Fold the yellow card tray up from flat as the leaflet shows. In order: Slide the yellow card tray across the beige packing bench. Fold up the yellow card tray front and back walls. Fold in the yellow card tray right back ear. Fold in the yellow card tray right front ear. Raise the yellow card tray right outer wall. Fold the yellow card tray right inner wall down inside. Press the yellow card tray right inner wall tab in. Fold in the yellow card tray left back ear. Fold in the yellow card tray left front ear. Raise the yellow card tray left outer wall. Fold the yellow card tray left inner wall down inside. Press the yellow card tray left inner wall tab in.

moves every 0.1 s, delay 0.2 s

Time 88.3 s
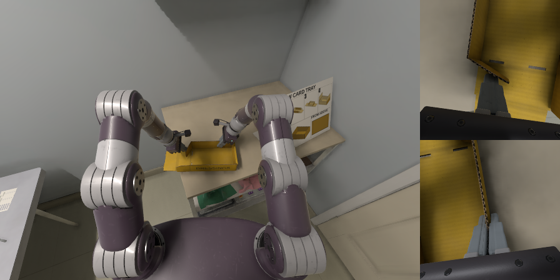C552 R513676382459591505499495600006e541574331 L473675370533592523501524403000e452563321

L524500509491499505500
R499500500 L516499517491500505500
L507499513494499503500
L500498501499499500500
L493490481506501496500
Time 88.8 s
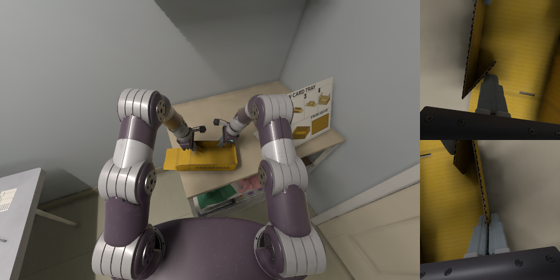C552 R513676382459591505500495600006e541573331 L482676374526596510501510400000e461565324

L485482464510501494500
L478480456509501495500
L475483455506501496500
R500500500 L472485456503500498500e480480472
L471490457e481483476
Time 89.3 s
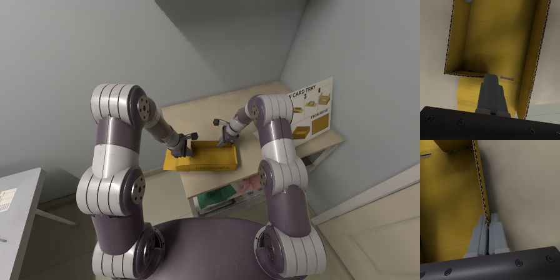C552 R513676382459591505500494600006e541573331 L473668357534591522501524403000e453553311

L477506459e484495487
Re500500499 L485522464e488511497
L492526487
L498521513
L505512526
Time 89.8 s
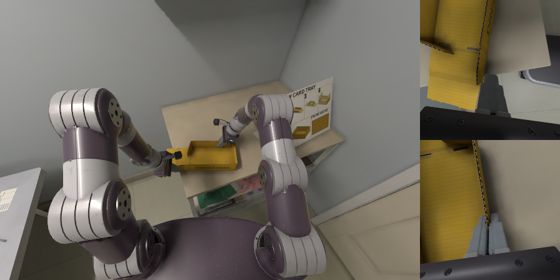C552 R513676382459591505500494600006e541574332 L463672341534591524501525403000e446553306

L511503530
L518499527
L524498522
L529498514499500502500
L531498506496499503500
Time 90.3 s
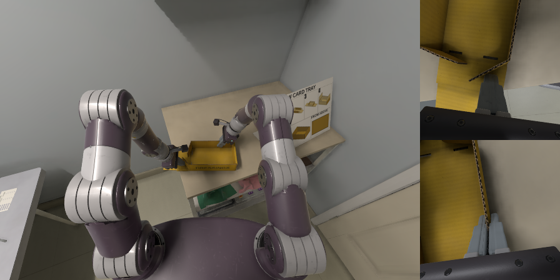C552 R513676382459591505500494600006e541574331 L472676355533592522501523403000e451558315

L526499492492499505500
L519499483490499505500
L511499487494499503500
L503498497
L494493513506501496500
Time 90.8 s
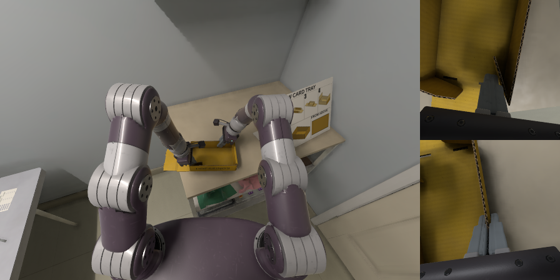C552 R513676382459591505499495600006e541574331 L482675352526596511500511401000e462556317

L485488524511501493500
L472485516510501494500
L462485502505500496522
L458490494500497497500
L459496491495495498540
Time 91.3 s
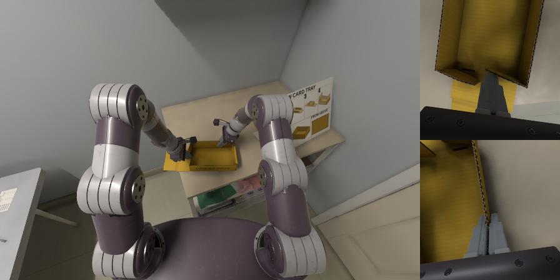C552 R513676382459591505499495600006e541574331 L471669358534591522501523403019e452554314

L463502489491492497540
L466507488489489496540
L465509491489489499532
L463511494490491502500
L468512496494495505500
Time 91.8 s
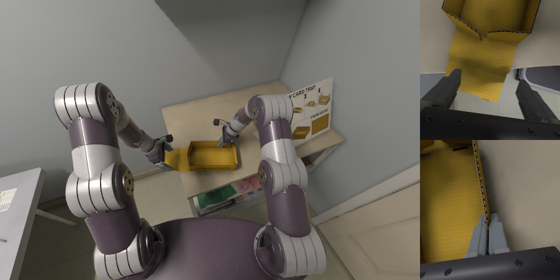C552 R513676382459591505499495600006e541574331 L448671354536592513518507402094e437556314

L475511498497498507500
L486506499
hold
hold
hold
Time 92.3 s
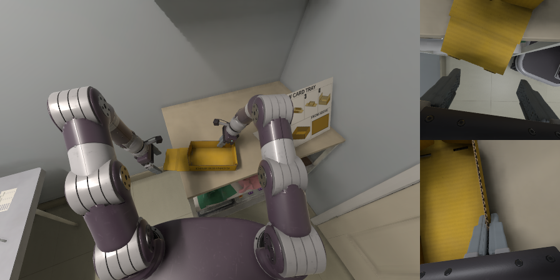C552 R513676382459591505500495600006e541574331 L439675353530595510521504402094e432559316

R501497500501500504500 L502503499
R502495500501500507500 L503508500
R503494500501500509500 L503509500
R503494500501500509500 L505508500
R502496500501500506500 L514503500501500497500
